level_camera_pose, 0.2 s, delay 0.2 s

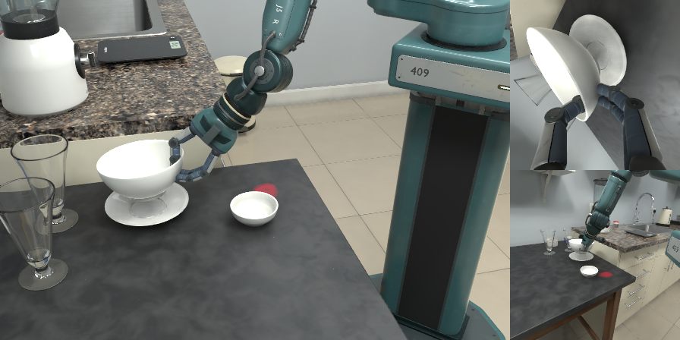R -130 467 783, -66 75 -5, 73 63 -25, 3, tips 0 -8 121, 10 8 122, -10 10 123. Camera 565, 0 51 86, 100 0 0
R467617446434575495573563475003t500500500i500500500m500500500

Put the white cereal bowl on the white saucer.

R467623446429570498569569477000t500519488i500484493m500481491
